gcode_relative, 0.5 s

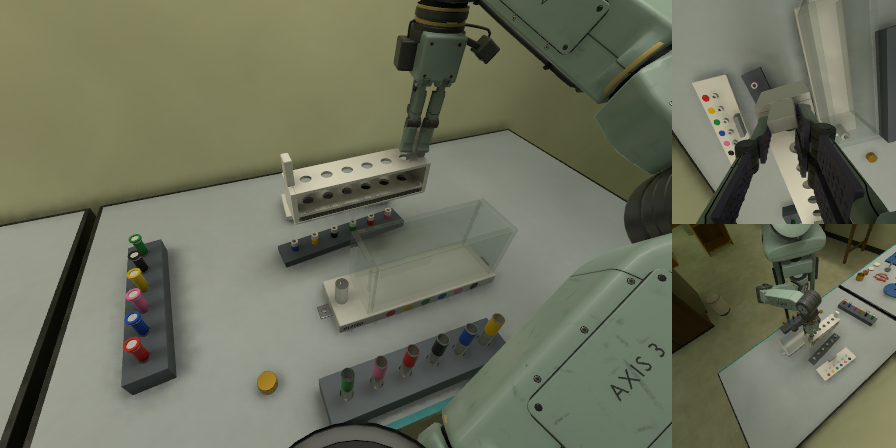R 705 -28 251, -2 4 -100, -98 -22 1, 23. Base. Head 10 43. Camera 237 14 485, 72 13 -69, 17 -98 0

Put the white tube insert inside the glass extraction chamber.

G91 G1 X-28.9 Y-96.9 Z5.5 A0.3 B0.3 C0.1 S12.0
